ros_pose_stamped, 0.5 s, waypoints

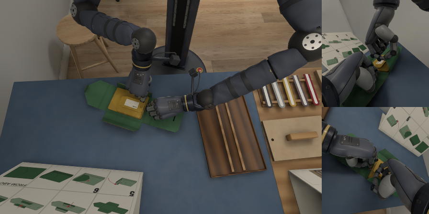R 460 -24 838, -19 2 -98, 98 -6 -19, 0, tips 18 37 105, 20 50 108, 6 45 63, -10 43 56, -22 41 51. L 498 1 810, 1 -65 -76, -54 64 -55, 0, tips 21 -44 80, 17 -47 124, 6 -43 74, -10 -40 66, -22 -39 60. Base. Camera 751 107 1501, -35 -9 -93, -26 96 1
right_pose: {position: {x: 0.4600, y: -0.0242, z: 0.8378}, orientation: {x: -0.725, y: -0.682, z: 0.063, w: 0.072}}
right_gripper: {position: 0.0000}
right_thumb: {thumb_x: 0.0176, thumb_y: 0.0368, thumb_z: 0.1054}
right_index: {index_x: 0.0200, index_y: 0.0498, index_z: 0.1076}
right_middle: {middle_x: 0.0064, middle_y: 0.0445, middle_z: 0.0627}
right_ring: {ring_x: -0.0103, ring_y: 0.0428, ring_z: 0.0557}
right_little: {little_x: -0.0218, little_y: 0.0413, little_z: 0.0506}
left_pose: {position: {x: 0.4979, y: 0.0005, z: 0.8097}, orientation: {x: 0.267, y: -0.900, z: 0.333, w: 0.093}}
left_gripper: {position: 0.0000}
left_thumb: {thumb_x: 0.0211, thumb_y: -0.0435, thumb_z: 0.0804}
left_index: {index_x: 0.0174, index_y: -0.0470, index_z: 0.1241}
left_middle: {middle_x: 0.0061, middle_y: -0.0434, middle_z: 0.0744}
left_ring: {ring_x: -0.0099, ring_y: -0.0399, ring_z: 0.0663}
left_little: {little_x: -0.0221, little_y: -0.0386, little_z: 0.0597}
base: {forward: 0.0000, left: 0.0000, turn_left: 0.000}

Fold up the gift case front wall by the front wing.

right_pose: {position: {x: 0.4613, y: -0.0247, z: 0.8346}, orientation: {x: -0.726, y: -0.682, z: 0.063, w: 0.070}}
right_thumb: {thumb_x: 0.0176, thumb_y: 0.0330, thumb_z: 0.1054}
right_index: {index_x: 0.0195, index_y: 0.0533, index_z: 0.1079}
right_middle: {middle_x: 0.0064, middle_y: 0.0441, middle_z: 0.0634}
right_ring: {ring_x: -0.0106, ring_y: 0.0423, ring_z: 0.0560}
right_little: {little_x: -0.0213, little_y: 0.0409, little_z: 0.0515}
left_pose: {position: {x: 0.4973, y: 0.0011, z: 0.8058}, orientation: {x: 0.268, y: -0.901, z: 0.329, w: 0.094}}
left_thumb: {thumb_x: 0.0211, thumb_y: -0.0437, thumb_z: 0.0802}
left_index: {index_x: 0.0164, index_y: -0.0501, index_z: 0.1242}
left_middle: {middle_x: 0.0060, middle_y: -0.0434, middle_z: 0.0743}
left_ring: {ring_x: -0.0100, ring_y: -0.0394, ring_z: 0.0668}
left_little: {little_x: -0.0221, little_y: -0.0386, little_z: 0.0596}
base: {forward: 0.0004, left: 0.0000, turn_left: 0.000}
